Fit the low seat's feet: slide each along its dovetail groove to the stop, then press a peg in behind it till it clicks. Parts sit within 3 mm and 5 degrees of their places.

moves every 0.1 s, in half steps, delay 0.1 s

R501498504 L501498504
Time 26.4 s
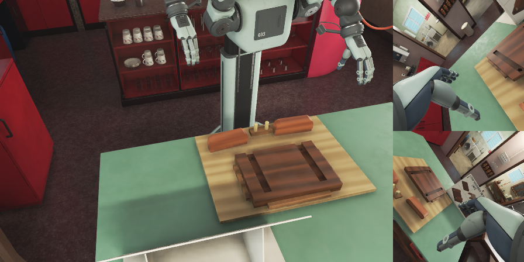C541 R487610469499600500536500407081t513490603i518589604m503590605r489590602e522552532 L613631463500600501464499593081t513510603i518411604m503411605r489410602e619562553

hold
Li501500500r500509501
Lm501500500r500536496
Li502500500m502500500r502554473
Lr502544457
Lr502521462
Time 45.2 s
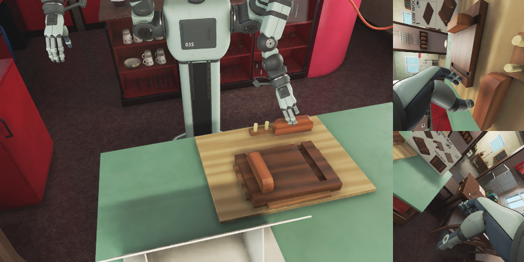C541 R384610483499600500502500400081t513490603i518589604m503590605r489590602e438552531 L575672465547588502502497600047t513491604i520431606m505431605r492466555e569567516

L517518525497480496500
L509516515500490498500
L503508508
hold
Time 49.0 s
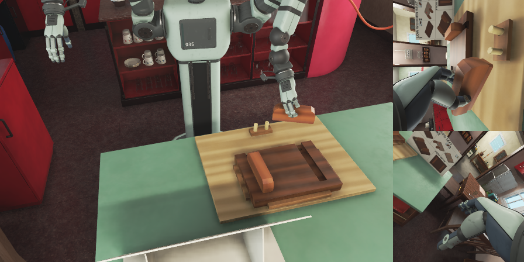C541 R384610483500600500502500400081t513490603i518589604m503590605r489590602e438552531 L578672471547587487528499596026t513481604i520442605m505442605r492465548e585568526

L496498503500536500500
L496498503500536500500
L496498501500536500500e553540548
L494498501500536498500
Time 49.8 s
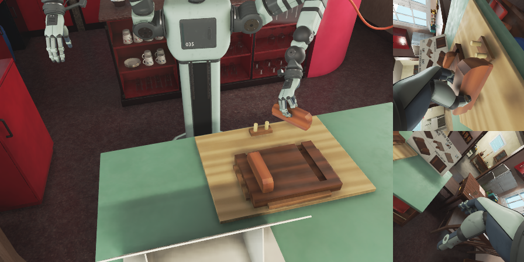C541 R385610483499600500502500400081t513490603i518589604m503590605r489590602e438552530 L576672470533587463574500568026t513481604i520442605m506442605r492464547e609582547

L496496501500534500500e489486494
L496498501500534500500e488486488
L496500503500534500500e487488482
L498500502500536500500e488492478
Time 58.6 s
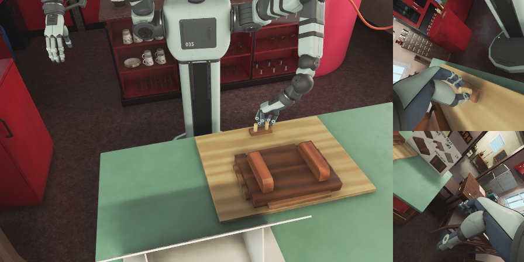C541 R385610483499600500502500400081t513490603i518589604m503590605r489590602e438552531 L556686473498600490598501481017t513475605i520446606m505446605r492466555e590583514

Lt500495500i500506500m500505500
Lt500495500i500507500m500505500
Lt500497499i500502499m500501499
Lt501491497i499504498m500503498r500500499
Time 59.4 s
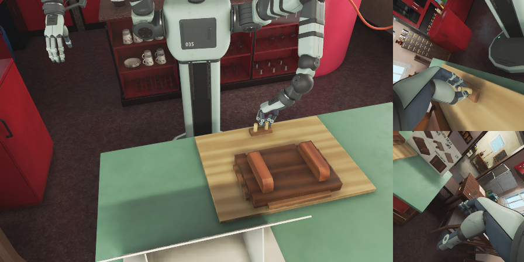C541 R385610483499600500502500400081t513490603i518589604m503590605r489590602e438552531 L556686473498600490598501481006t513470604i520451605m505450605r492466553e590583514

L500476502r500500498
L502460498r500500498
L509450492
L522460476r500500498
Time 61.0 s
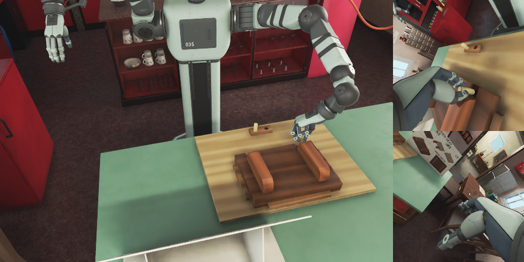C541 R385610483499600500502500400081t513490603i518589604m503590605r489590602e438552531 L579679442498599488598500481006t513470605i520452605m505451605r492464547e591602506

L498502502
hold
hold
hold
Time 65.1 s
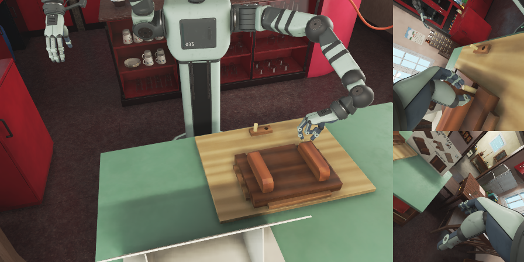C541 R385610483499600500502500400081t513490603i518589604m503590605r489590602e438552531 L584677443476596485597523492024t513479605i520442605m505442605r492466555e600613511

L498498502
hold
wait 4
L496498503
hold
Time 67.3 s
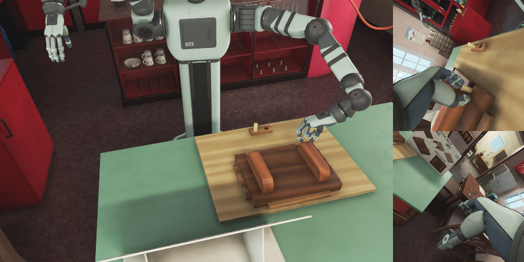C541 R384610484500600500502500400081t513490603i518589604m503590605r489590602e438552530 L583681443475595483597524492024t513479605i520442605m505443604r492466555e600615511

L503530504m500499503
L502522502m500498504
hold
Lm501498505
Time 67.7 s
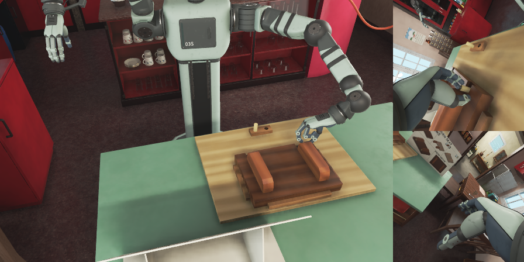C541 R384610484500600500502500400081t513490603i518589604m503590605r489590602e438552530 L583682443475595483597524492024t513479605i520442605m505443603r492466555e600617511

L501518504m501497505
L501508504
L501496504502500500500
L494478513500500498500m501496504
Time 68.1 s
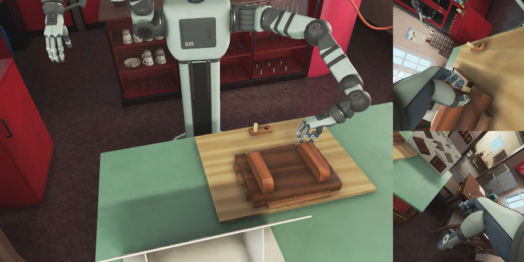C541 R384610484500600500502500400081t513490603i518589604m503590605r489590602e438552530 L583682443475595483597524492023t513479605i520442605m505444605r492466555e600616511

L482464525m500496502
L458466538501502494500t500502500i500498500m500498499
L435482546502506489500m499500497
L420492553503508485500e482422511
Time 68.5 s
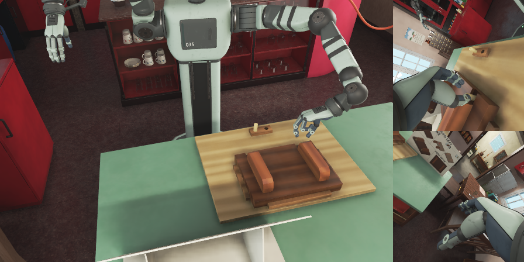C541 R385610483499600500502500400081t513490603i518589604m503590605r489590602e438552531 L579677448477596484597522492026t513479605i520442605m506440608r492466555e602605515

L411498558505506485500
L409498561505506485500
L409498561503508485500
L415500558503508485500
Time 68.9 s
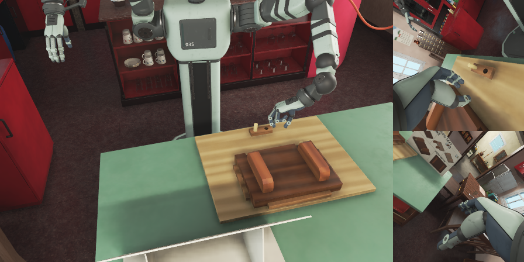C541 R385610483499600500502500400081t513490603i518589604m503590605r489590602e438552531 L561676460487598487599511487028t512481605i520441605m505440606r492466555e596588517

L426506550504506487500
L449512533503504491500
L475514517501502496500
L491514508
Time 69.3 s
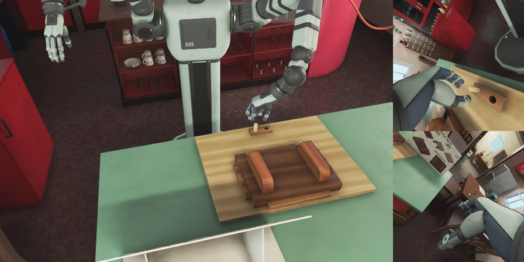C541 R384610484500600500502500400081t513490603i518589604m503590605r489590602e438552531 L546677470497599489598501483028t512481605i520441605m505440606r492466555e588580516

L497510505
L500504502
L500502502
hold
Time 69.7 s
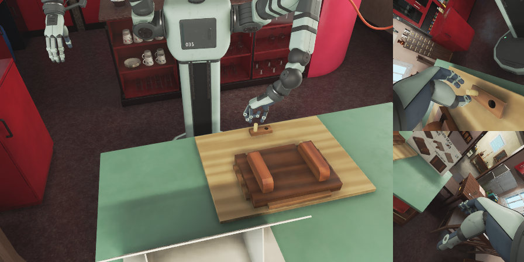C541 R385610483499600500502500400081t513490603i518589604m503590605r489590602e438552531 L545680471497599490598501483028t512481605i520441605m505440606r492466555e588580515

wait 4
L500500502
hold
hold
hold
L500510502500502500500t500496500i500501500m500501500
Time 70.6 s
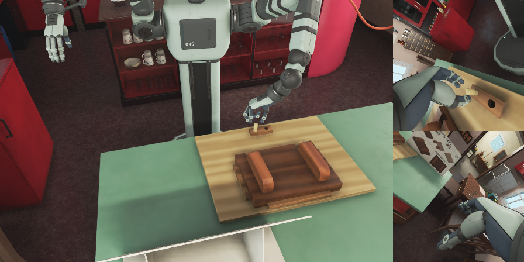C541 R384610483499600500502500400081t513490603i518589604m503590605r489590602e438552531 L545680471497599490598501483028t512481605i520441605m505440606r492466555e588581515

L500522500502502500500t501492498i500503499m500503499r500500499
L502526500t500498500i500502500m500502500r500500501
L502522500500502498500m500502500r500500501
L500512502
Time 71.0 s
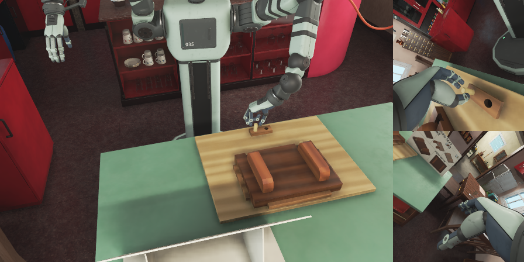C541 R384610483499600500502500400081t513490603i518589604m503590605r489590602e438552531 L545684471497600491598501482021t513476604i520443605m505442605r492466555e587583512

Lt500501500
Lr500500499
Lt500497500i500502500m500502500
Lt500494500i500506500m500505500
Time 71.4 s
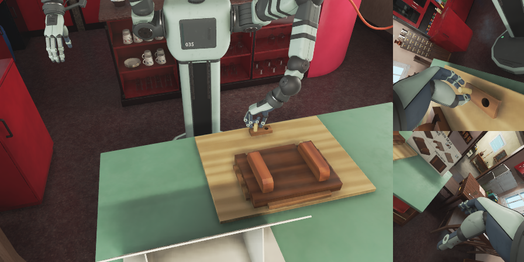C541 R384610483499600500502500400081t513490603i518589604m503590605r489590602e438552531 L545686471498600491598500481023t513478605i520443605m505443605r492466556e587584511

hold
Lt500494500i500506500m500505500
Lt500495500i500506500m500505500
Lt500495500i500506500m500505500
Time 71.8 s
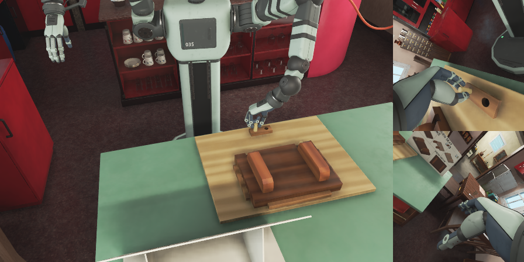C541 R384610483499600500502500400081t513490603i518589604m503590605r489590602e438552531 L545686471498600491598500481012t513473605i520448606m505448605r492466555e587584511

Lt500500499m500501500
Lt500493497i499503498m500502498
Lt501487495i499504497m500504497r500500498
Lt502485495i499504498m500505497
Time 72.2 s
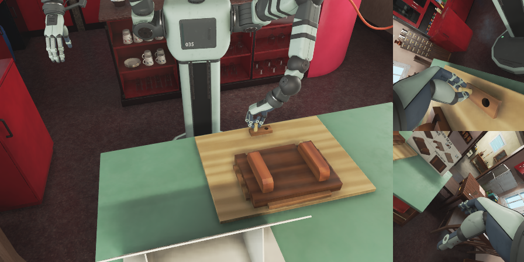C541 R384610483499600500502500400081t513490603i518589604m503590605r489590602e438552531 L545686471498600491598500481008t512472605i520452606m505450606r492466555e587584511

Lt501489497m500505498r500500497
L500488502
L498476500t501491497r500500498
L497460496t501490497r500500498
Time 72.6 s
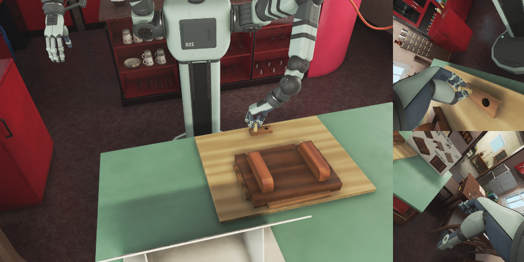C541 R384610483499600500502500400081t513490603i518589604m503590605r489590602e438552531 L545685471498600491598500481006t513470604i520451605m505450605r492466552e587584512

L496450490
L490460469r500500498
L482478446
L477492427r500499498
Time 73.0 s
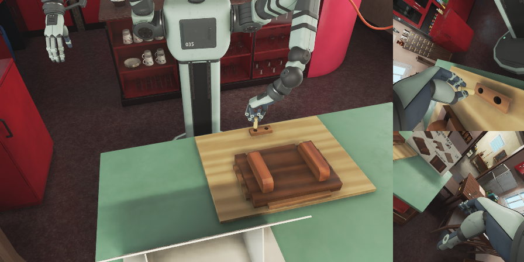C541 R384610484499600500502500400081t513490603i518589604m503590605r489590602e438552531 L544676467498600490598500481006t513470604i520451605m505450605r492466550e585580514

L473496413498500500500
L472498410496500499500i498506498m500506498
L473500413t502488496m500507497r500499499
L479504427t502487495i498507497
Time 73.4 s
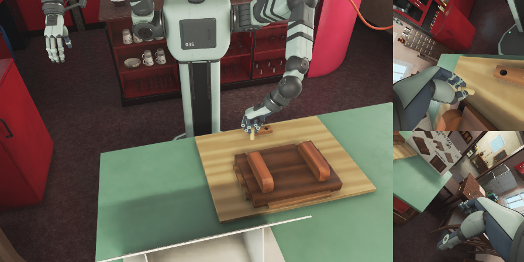C541 R384610483499600500502500400081t513490603i518589604m503590605r489590602e438552531 L538675448498599490598500481006t513470604i520451605m505450605r492465548e578587504

L487510439496500501500t502486495m500507497r500499499
L497512460
L502512477
L503510491t501491497i499505499m500505498
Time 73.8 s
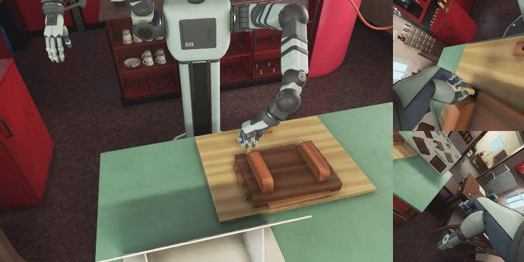C541 R384610483500600500502500400081t513490603i518589604m503590605r489590602e438552531 L535677435498599489598500481006t513469604i520451605m505450605r492464547e572597496

L502508500
L500504502
L500502502
hold
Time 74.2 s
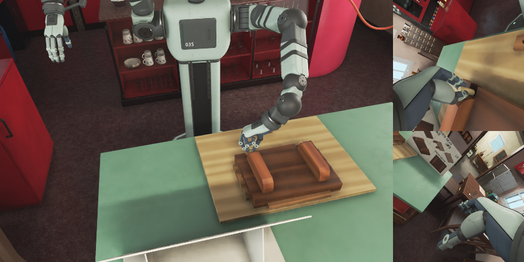C541 R384610483499600500502500400081t513490603i518589604m503590605r489590602e438552531 L535679433498599488598500481007t513470604i520451606m506450605r492464547e571600495

hold
hold
L502502502504500501500
L504504501509500505500
L504508499507500505500
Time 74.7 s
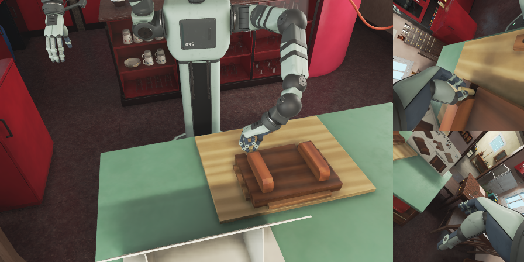C541 R384610483500600500502500400081t513490603i518589604m503590605r489590602e438552531 L535680433498599489598500481007t513470604i520451606m506450605r492464547e571601495

L504510499505500503500
L500506502
L499504504
L501504504
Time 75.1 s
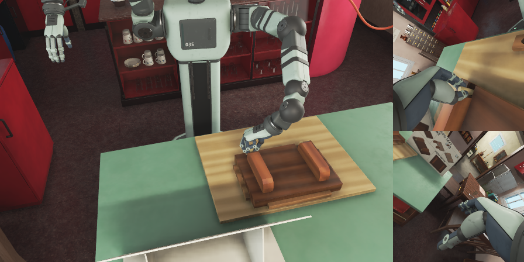C541 R384610483499600500502500400081t513490603i518589604m503590605r489590602e438552531 L536681433495600494598504481007t513470604i520451606m506450605r492464547e571605494

hold
L500502502
hold
hold
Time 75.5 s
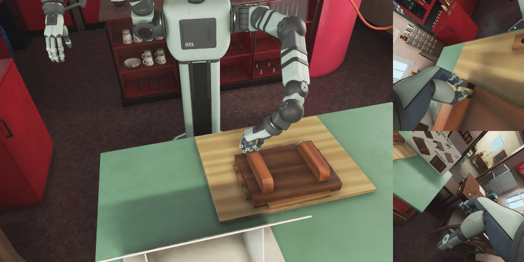C541 R384610484500600500502500400081t513490603i518589604m503590605r489590602e438552531 L536682433495600493598503481007t513470604i520451606m506450605r492464547e571606494

Lt501489496i499506497m499506497
Lt501491497i499505498m499505498
Lt500497499i500501499m500502499
Lt500501500i500499500m501499500
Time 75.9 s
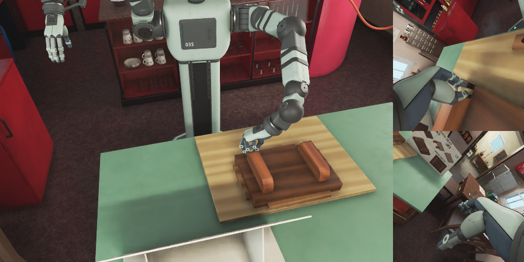C541 R384610483500600500502500400081t513490603i518589604m503590605r489590602e438552531 L536682433495600493598503481006t513470604i520452605m505450605r492464547e571606494

hold
Lt500501500i500499500m500499500
Lt500501500i500499500m500499500
Lt500503500i499496500m500497500
Lt500508500i500491500m500493500r500501502
Lt499509500i500493500m500493500r500501504
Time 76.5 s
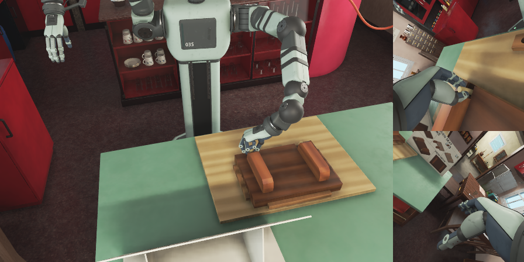C541 R384610483500600500502500400081t513490603i518589604m503590605r489590602e438552531 L536682433495600494598503481011t513472604i520449605m506447605r492464547e571606494

Lt499509500m500496500r500501504
Lt498508500m500499500r500501505
Lm500501500r500501504
L502498502t498503500r500501504
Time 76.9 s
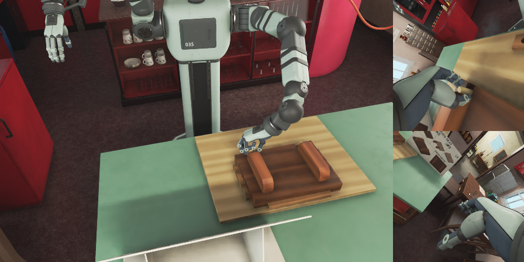C541 R384610484500600500502500400081t513490603i518589604m503590605r489590602e438552531 L536682433495600494598503481026t514481604i520442605m506441605r492466552e571606494

L500492502501498504500t499499500i500501500r500500502
L501484504499496506500t500497500
L503476506496492511500t500496500
L505470505493490517500
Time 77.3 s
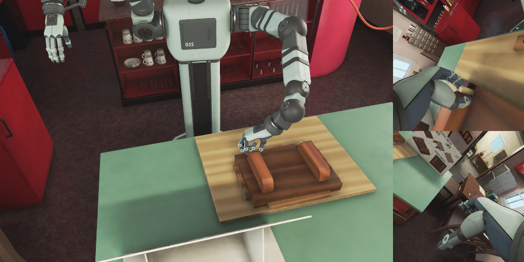C541 R384610483500600500502500400081t513490603i518589604m503590605r489590602e438552531 L536681433493600493598506482027t512482604i520442605m506442605r492466555e573605494

L514478508493490519500
L520490509493490519500
L519496507495490515500
L515500505496494511500
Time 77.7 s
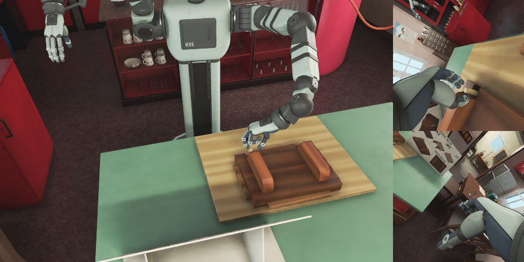C541 R384610484500600500502500400081t513490603i518589604m503590605r489590602e438552531 L538676433480597487598518490024t512479604i520443605m506442605r492466555e581604499

L507502505
L503504504500498502500
hold
hold
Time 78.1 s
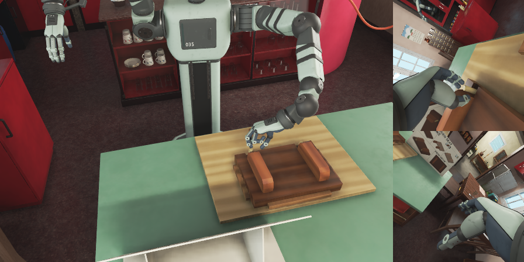C541 R384610483499600500502500400081t513490603i518589604m503590605r489590602e438552531 L540677434476596485597523492024t512479604i520443605m506442605r492466555e585606500

hold
L498504502
L498508502
L498510502
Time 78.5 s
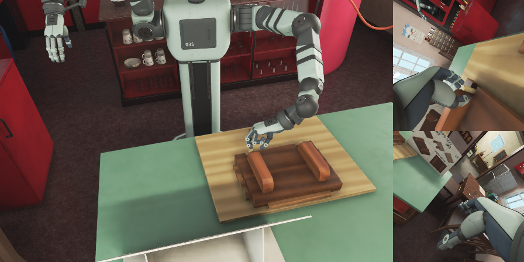C541 R384610483499600500502500400081t513490603i518589604m503590605r489590602e438552531 L540678434476596485597523493024t512479604i520443605m506442605r492466555e585606500

L500508502498500498500
L500508500
L500508502
L502514502
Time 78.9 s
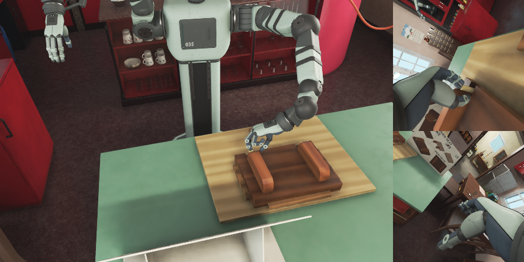C541 R384610484499600500502500400081t513490603i518589604m503590605r489590602e438552531 L540679434476596484597523492024t512479604i520443605m506442605r492466555e584607500

L503520504
L503520504
L503524506502500500500m500499502
L503528506
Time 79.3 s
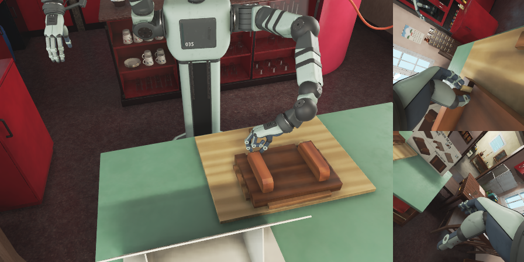C541 R384610484500600500502500400081t513490603i518589604m503590605r489590602e438552531 L540681434476596483597523492024t512479604i520443605m505443603r492466555e584608499

L505530505
L505524505m500498503
L505524505
hold
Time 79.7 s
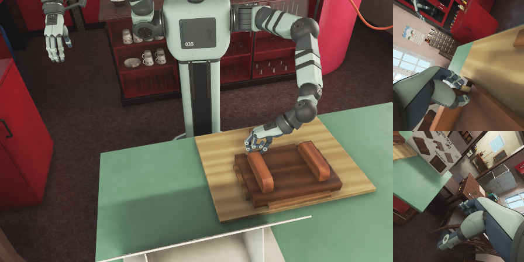C541 R384610484500600500502500400081t513490603i518589604m503590605r489590602e438552530 L540682434475595483597524491024t512479604i520443605m505443604r492466555e584610499

Lm500498504
L503522504
L503512504504500497500
L501498504502500498500m501498504
L498476513500500498500
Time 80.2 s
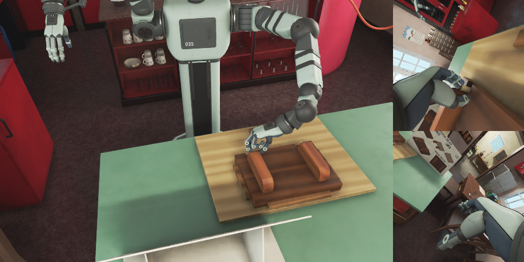C541 R384610484500600500502500400081t513490603i518589604m503590605r489590602e438552530 L540682434474595483597524491024t512479604i520443605m505443605r492466555e584610499

L494452525t500502500i500498500m501496502
L489432543498500500500t500505500i500494500m500495499e526440532
L488426557t500508500i500491500m500493498
L488430561t500508500i500492500m500493498
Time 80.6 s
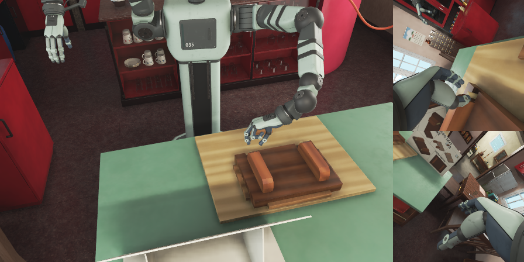C541 R384610483499600500502500400081t513490603i518589604m503590605r489590602e438552531 L538673438475595483597524491029t512481604i520441605m506439608r492466555e588600504

L489438555i500495500
L492456538m500498499
L496474523
L498488513
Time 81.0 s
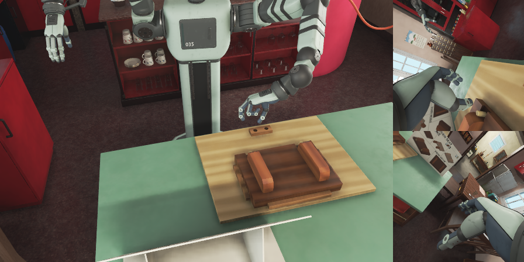C541 R384610484499600500502500400081t513490603i518589604m503590605r489590602e438552531 L536660450475595482597524491043t512489604i520433605m506432606r492466555e593588514

hold
L498498502
hold
hold
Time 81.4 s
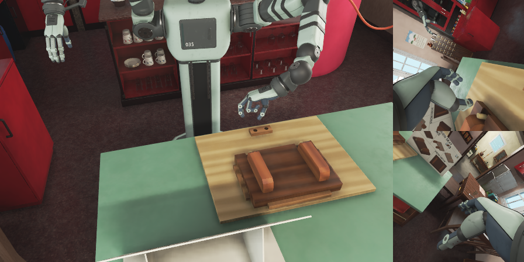C541 R384610483499600500502500400081t513490603i518589604m503590605r489590602e438552531 L536658451475595483597524491044t512489604i520433605m506432605r492466555e593587515

hold
L500498502
hold
hold
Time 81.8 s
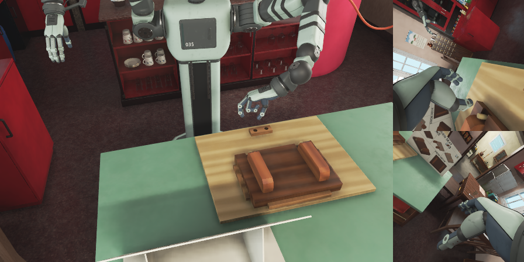C541 R384610483499600500502500400081t513490603i518589604m503590605r489590602e438552531 L536658451475595483597524491044t512489604i520433605m506432605r492466555e593587515

hold
hold
hold
hold
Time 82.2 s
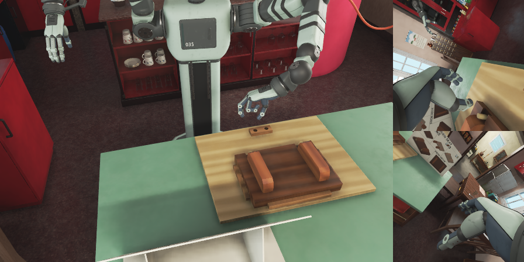C541 R384610483499600500502500400081t513490603i518589604m503590605r489590602e438552531 L536658451475595483597524491044t512489604i520433605m506432605r492466555e593587515

done
